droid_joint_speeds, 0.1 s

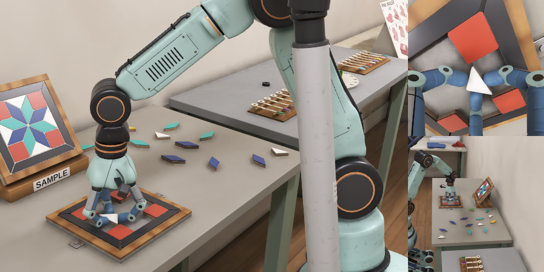R joints -40 10 111 -10 49 16, 326 273 10, 1 1 -100, 87 50 1, 24, tips 0 -21 132, 18 10 133, -16 9 133. Torso joints 123. Base. Camera -327 895 597, 53 -75 -40, -80 -59 5

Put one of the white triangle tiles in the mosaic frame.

[0.13, -0.11, 0.12, 0.54, -0.31, -0.55, 0.83, 0.000, 0.000, 0.000, 0.000, 0.000, 0.000, 0.000, 0.000, 0.000, 0.000, 0.000, 0.000, 0.00]
